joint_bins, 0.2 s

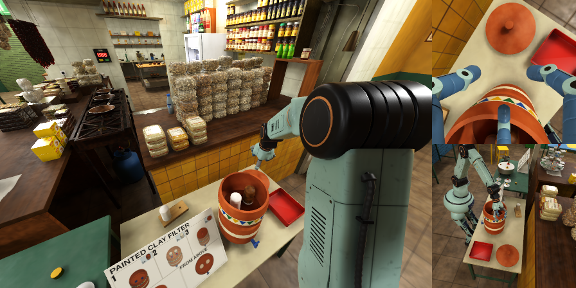R joints 26 16 108 0 27 144, 491 -251 384, 35 -22 -91, -93 -22 -30, 65, tips 0 -41 146, 35 20 146, -35 20 147. Torso joints 300. Base. Camera 52 177 889, 76 -31 -58, -38 -92 0

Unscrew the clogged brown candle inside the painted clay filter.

122 119 131 132 164 164 117 128 128 128 128 128 128 128 128 128 128 128 128 128
